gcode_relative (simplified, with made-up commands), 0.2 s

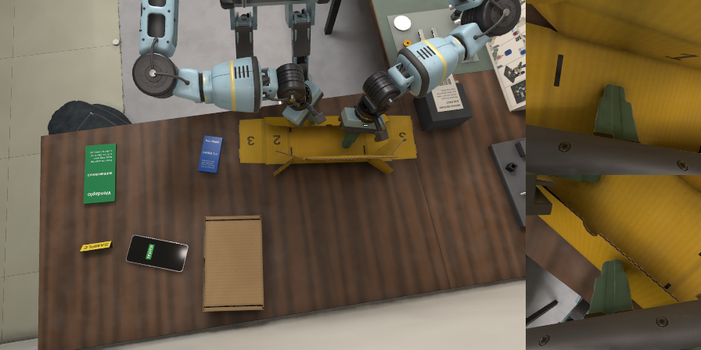R 392 74 54, 5 38 -92, 73 -64 -22, 0. L 461 174 17, 32 -25 -92, -7 -97 24, 0. Base. Camera 810 -111 1008, -26 3 -96, 8 100 1

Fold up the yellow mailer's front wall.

T1 G91 G1 X6.5 Y-0.1 Z-9.2 A-0.3 B0.5 C0.3 S0.0
T2 G91 G1 X0.0 Y0.0 Z0.0 A0.0 B0.0 C0.0 S0.5
